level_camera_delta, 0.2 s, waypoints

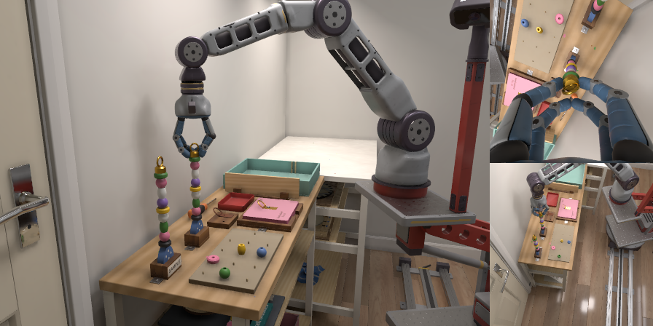R -135 211 1006, 0 100 0, -99 0 -13, 19, tips 19 -17 146, 18 17 146, -18 7 143, -18 -7 143. Base. Camera 1243, 0 24 97, 100 1 0

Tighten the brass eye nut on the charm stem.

R509500498500558500485t500508497i500489496m500498499r500502499 B500500500
